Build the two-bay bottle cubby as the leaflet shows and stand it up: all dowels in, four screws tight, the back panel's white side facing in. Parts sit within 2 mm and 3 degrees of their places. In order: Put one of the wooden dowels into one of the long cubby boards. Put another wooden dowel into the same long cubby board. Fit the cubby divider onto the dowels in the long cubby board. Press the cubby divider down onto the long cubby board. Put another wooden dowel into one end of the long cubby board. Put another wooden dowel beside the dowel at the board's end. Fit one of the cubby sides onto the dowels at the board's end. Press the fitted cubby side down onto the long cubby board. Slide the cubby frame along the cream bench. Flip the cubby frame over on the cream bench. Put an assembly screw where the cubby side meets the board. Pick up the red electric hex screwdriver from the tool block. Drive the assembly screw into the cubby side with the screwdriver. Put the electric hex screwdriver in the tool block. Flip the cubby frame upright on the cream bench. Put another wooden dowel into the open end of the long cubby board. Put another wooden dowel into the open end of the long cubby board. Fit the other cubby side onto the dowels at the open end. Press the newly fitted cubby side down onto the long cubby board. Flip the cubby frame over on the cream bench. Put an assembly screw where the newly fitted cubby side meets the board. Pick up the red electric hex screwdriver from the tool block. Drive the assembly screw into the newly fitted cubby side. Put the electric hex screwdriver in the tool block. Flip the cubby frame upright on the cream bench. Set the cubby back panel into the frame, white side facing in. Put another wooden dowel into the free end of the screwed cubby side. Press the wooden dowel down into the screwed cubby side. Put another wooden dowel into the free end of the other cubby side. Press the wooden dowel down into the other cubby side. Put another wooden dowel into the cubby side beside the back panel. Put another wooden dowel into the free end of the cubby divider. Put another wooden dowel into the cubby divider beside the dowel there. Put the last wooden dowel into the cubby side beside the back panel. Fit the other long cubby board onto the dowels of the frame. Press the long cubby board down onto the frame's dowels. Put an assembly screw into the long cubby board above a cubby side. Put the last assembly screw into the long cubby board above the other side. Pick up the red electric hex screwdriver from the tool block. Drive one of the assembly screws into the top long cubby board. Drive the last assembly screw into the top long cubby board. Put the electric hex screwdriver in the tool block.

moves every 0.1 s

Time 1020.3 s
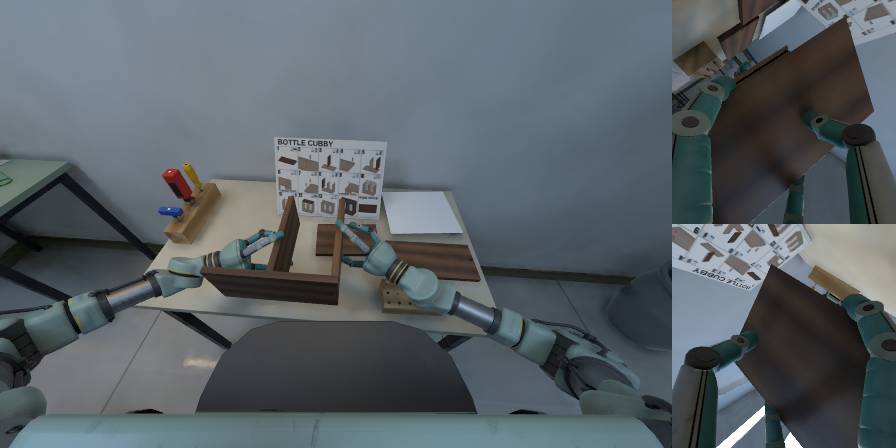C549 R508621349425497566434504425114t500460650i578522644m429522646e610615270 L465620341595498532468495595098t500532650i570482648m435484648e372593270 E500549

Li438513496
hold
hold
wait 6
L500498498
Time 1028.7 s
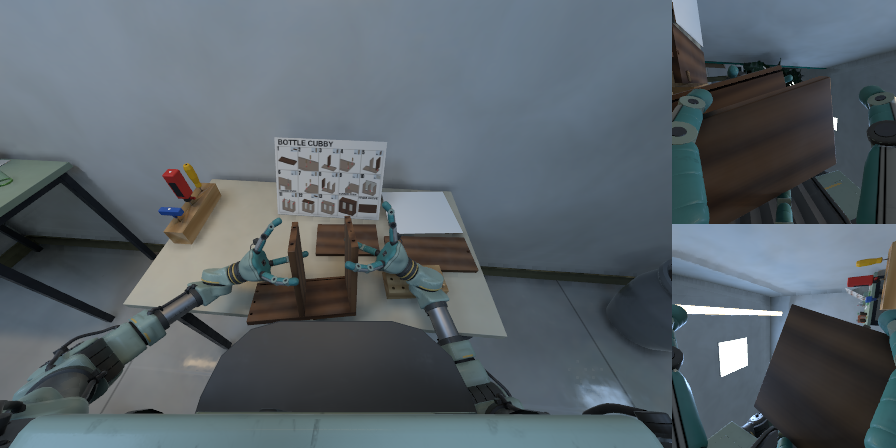C549 R516612344420451534440569459142t500399634i584553635m415551635e573639254 L473622337592466518461423550142t500588643i573456645m421455642e389615269 E500549

Ri503500498m498499499
Rm497501498 Li501501500m506504503
Ri505500498m497502499 Li501500500
Ri505500498 Li501499499
Ri503499499 Li501499499
Li501499499m506502503
hold
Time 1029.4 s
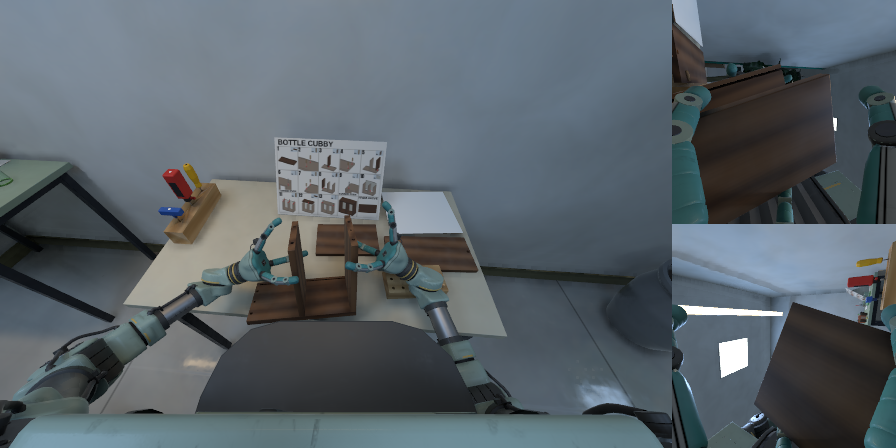C549 R516612344420451535440569459142t500399634i588550634m412551634e572639254 L473622338592466518461423551142t500588643i576457643m424457643e389615269 E500549

Ri499500500 Li501499500
R500498499
R499495500501499496500 Lm505501502
R498491500501497491500i501500500
R500486501501496486500
R503482501501495482500
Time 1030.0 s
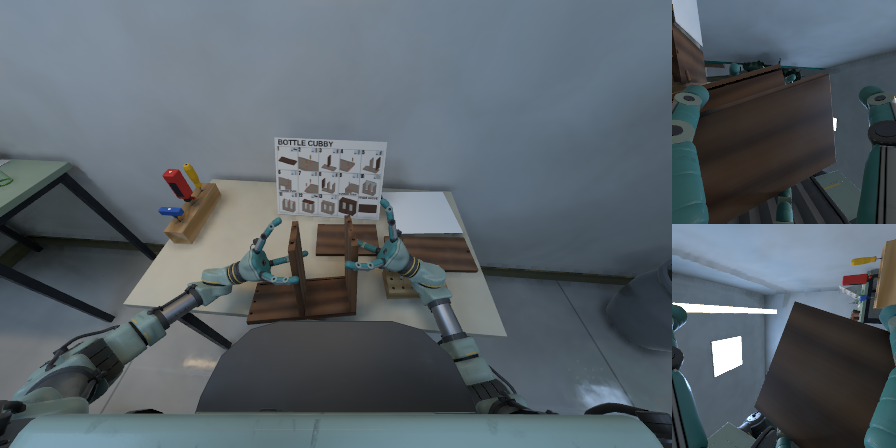C549 R515610344416457533446573458142t500399634i587550634m412551634e576637256 L473622338592466518461423551142t500588643i577456643m424457643e389615269 E500549

R509478501502494481500 Lm505501503
R515475501502494480500
R522472502502494480500 L501499497502500500500m505501503
R527471503502494481500 L502499495503500500500
